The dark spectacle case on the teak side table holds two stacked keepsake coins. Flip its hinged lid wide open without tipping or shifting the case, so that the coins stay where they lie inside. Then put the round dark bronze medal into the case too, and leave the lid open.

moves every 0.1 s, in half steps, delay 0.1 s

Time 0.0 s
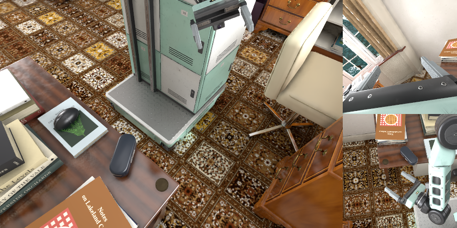C554 R536568354508507401408538495110e490499377

hold
R501504502
R500514500e500516500
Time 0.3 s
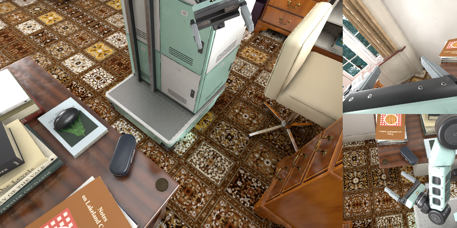C554 R536568354508507401408538495110e490499377

R500530500e500530500
R498544501e500544500
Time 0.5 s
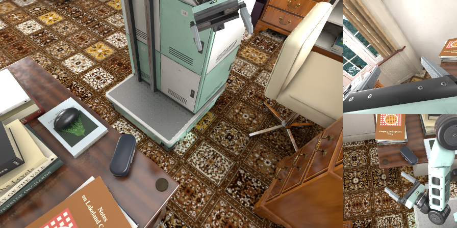C554 R536571354508507401408538495110e490502376

R500554503e503554500
R501554502e502556499
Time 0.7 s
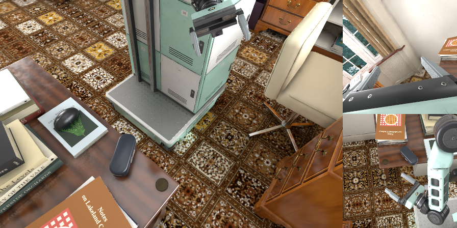C554 R536575354508507401408538495110e490504376

R501546502e500546500
R500542500e500544500
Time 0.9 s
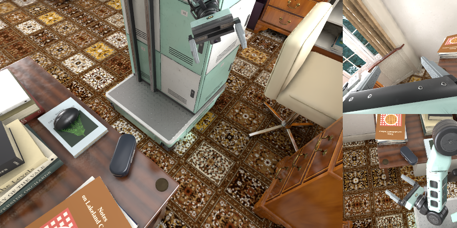C554 R536580354508507401408538495110e490510376

R500540500e500540500
R500540500e500540500
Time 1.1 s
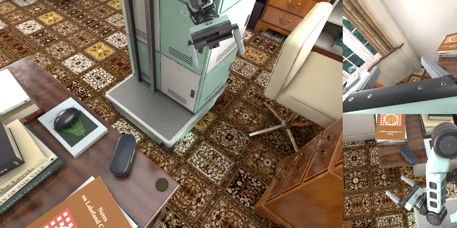C554 R536585354508507401408538495110e490514376

R501540502e500542500
R500540503e500542500
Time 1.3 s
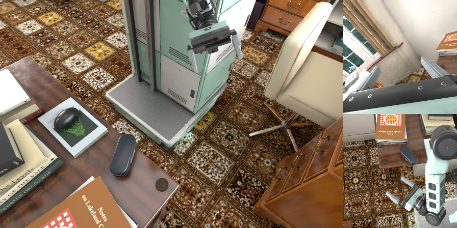C554 R536589354508507401408538495110e490518376

R500538500e500540500
R500536500e500536500
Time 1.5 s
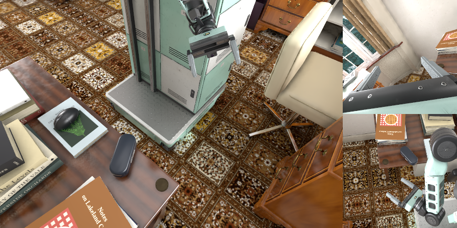C554 R536594354508507401408538495110e490525376

R500530500e497532500
R500518503e496520501
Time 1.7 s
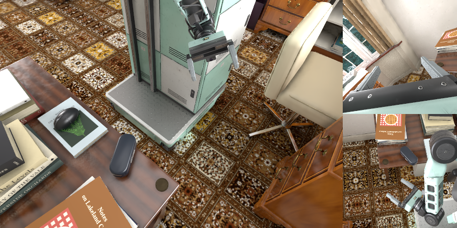C554 R536597354508507401408538495110e490528376

hold
hold
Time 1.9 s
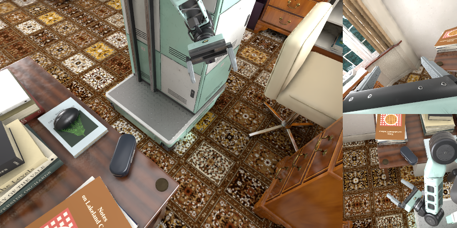C554 R536598354508507401408538495110e490529376

hold
hold
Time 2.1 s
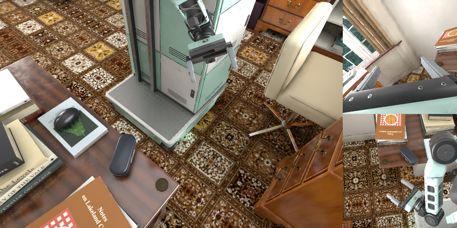C554 R536598354508507401408538495110e490529377

R500500500
R497504500
R487520497504500499500
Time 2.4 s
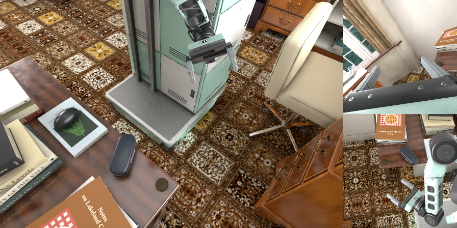C554 R536598354508507401408538495110e490529376

R472540492510498500500e471524480
R448558484517498502500e442534468
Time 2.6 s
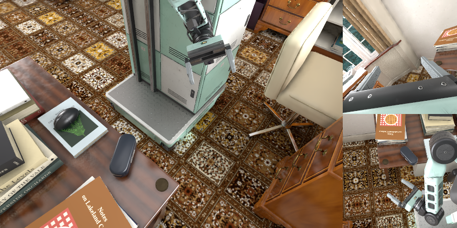C554 R534602354508510401408539496110e487531375

R426566476521498501480e414534459
R410568473523498499500e400528461
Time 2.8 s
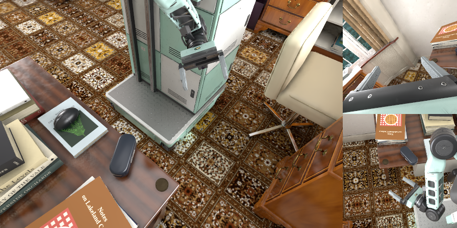C554 R527608351509517402408539498110e479535371

R405564473523496499500e381530463
R402562472524496501500e355538467
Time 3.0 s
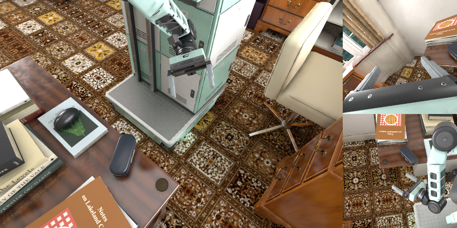C554 R517615348510524404408539500090e469537367

R400558471524498501500e333544475
R402556470524498501500e323550491
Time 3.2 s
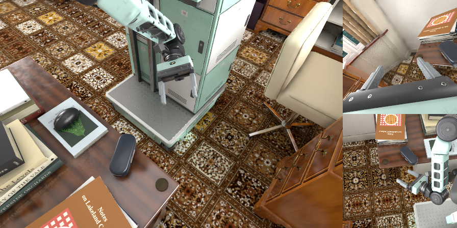C554 R507621346511533406408539503090e453542365

R402554470523498499500
R402554472523496499500
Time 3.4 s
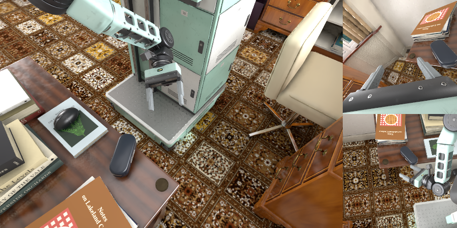C554 R498626342511540409408538505090e436546365

R402554472523496499500
R402556472524496501500
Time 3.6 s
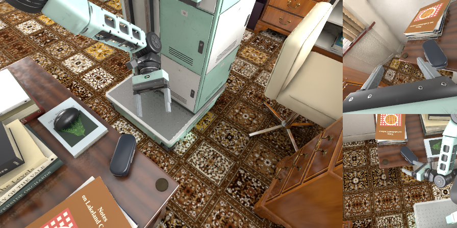C554 R490630340513545412408538506090e431545365

R405558473524498501500
R407560473524498501500
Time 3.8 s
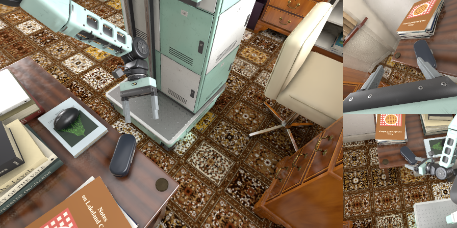C554 R478638337514554417408537509090e417542369

R416564477523498499500
R436556486518498500500
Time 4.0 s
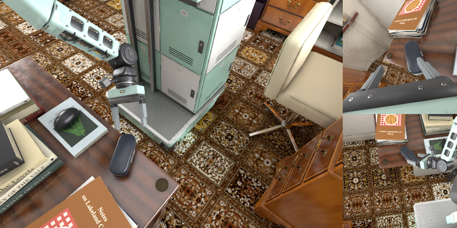C554 R470644334514560421408537511090e410541372

R460544492513498500500
R482524497
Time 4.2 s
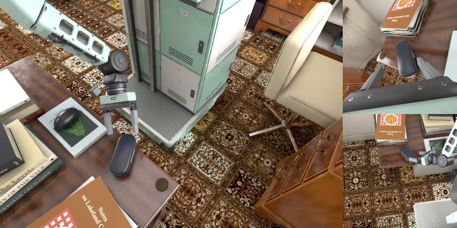C554 R466648333515563424408536512090e408542373

R494508499503500500500
hold
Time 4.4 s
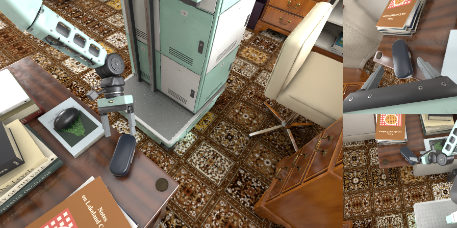C554 R464650333515565425408536513090e406543373

hold
hold
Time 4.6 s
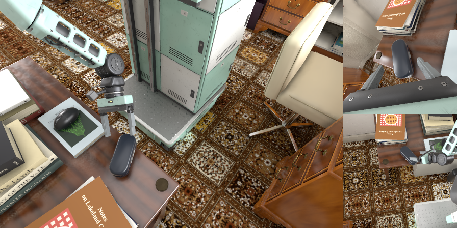C554 R464650333515565425408536513090e406543373

R502498499
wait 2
R501498502
hold
R503496503
hold
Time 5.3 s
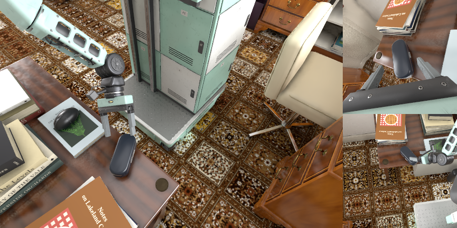C554 R464650333515565425408536513090e406543373

hold
hold
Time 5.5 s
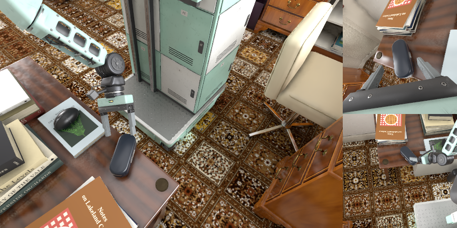C554 R464650333515565425408536513090e406542373

R503508487e488518505
R504518476e476538509
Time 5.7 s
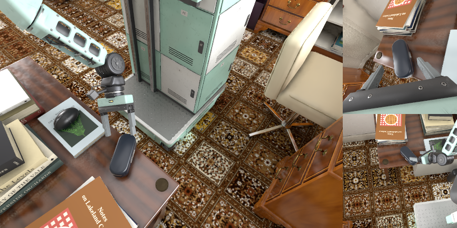C554 R464650333515565425408536513090e406542373

R505528462e470556514
R505532456e470564517
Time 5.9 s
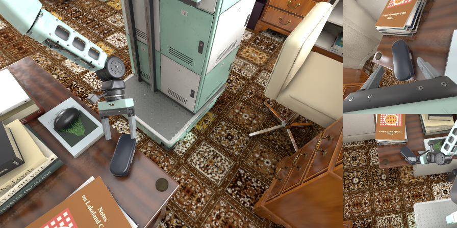C554 R465653329515565425408536513090e403549375

R504532458e479562515
R505526465e495542507
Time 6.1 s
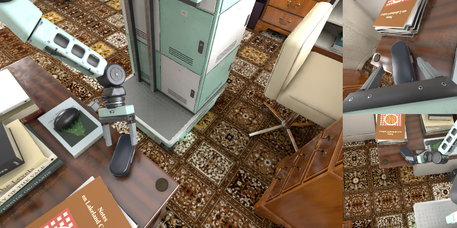C554 R465656324514565425408536513090e400555376

R505524475e506530501
R506518482
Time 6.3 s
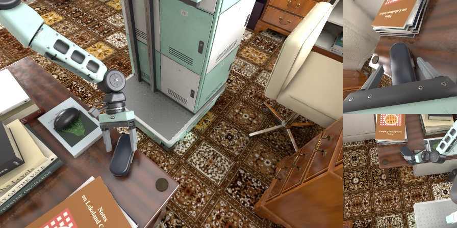C554 R466659321514565425407536513090e401558376

R502510490
hold
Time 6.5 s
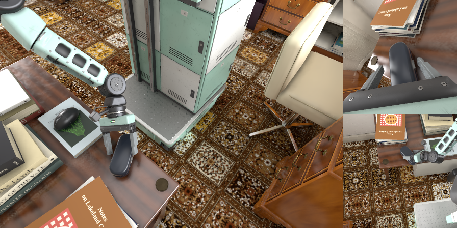C554 R466660320515565425408536513090e401559376

hold
R501498502500502500472
hold
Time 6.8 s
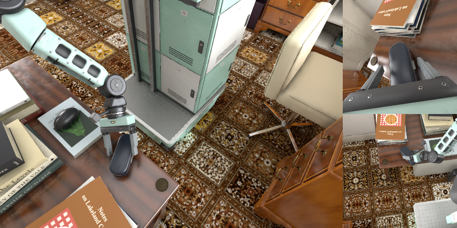C554 R466660320515565425408536513090e401559376

R501498502500500500500
hold
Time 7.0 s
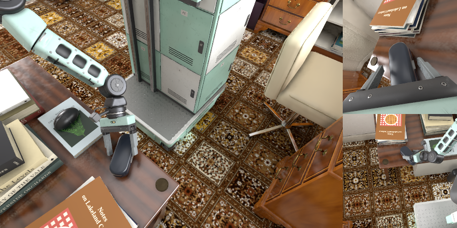C554 R466660320514565425408536514090e402559376

hold
hold
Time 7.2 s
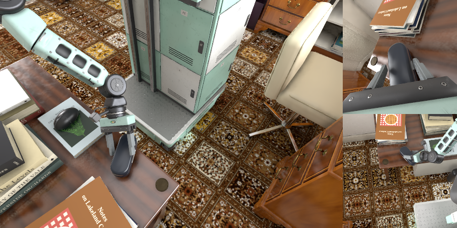C554 R466660320514565425408536513070e401559376

hold
R500502500
R498504501498500501490
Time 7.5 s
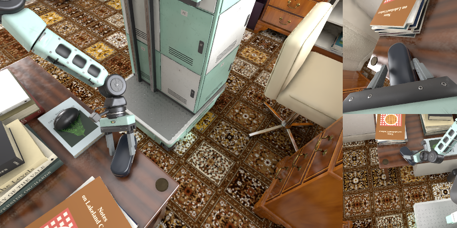C554 R466660320514565425408536513070e401559376

R498504501501500507500
R497500503503500516500
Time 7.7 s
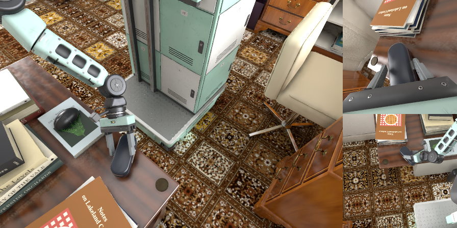C554 R466660320515564425408536513070e401560376

R498498501504500523500
R498496501505500527500
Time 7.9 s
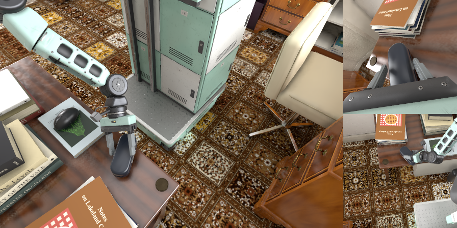C554 R466660320511566425406531513069e403558375

R498498501504500520500
hold
